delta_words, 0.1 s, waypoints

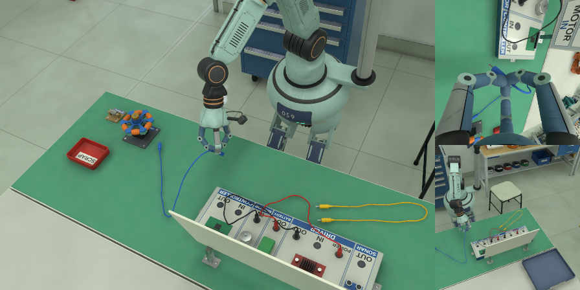R -101 1005 853, -5 90 -42, -76 -31 -56, 1, tips 0 -9 131, 8 0 135, -8 0 135. Base. Camera 1191, -7 75 66, 100 9 0

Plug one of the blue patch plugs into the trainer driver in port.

R right 93 near 56 tipnear 9 ccw 6 tipleft 9 open 20t500516487i470488468m529488470 B500500500
